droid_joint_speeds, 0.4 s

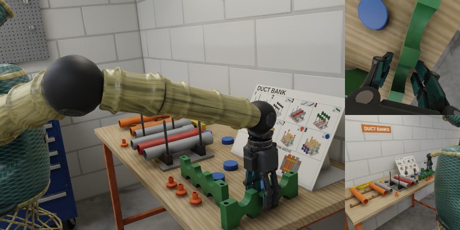R joints 120 52 40 83 112 69 1, 818 -501 47, 0 0 -100, 32 -95 0, 52. Torso joints 565. Base. Camera 425 -1265 526, 20 95 -25, 97 -23 -10

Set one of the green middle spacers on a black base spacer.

[0.00, 0.00, 0.00, 0.00, 0.00, 0.00, 0.00, 0.85, 0.000, 0.000, 0.000, 0.000]
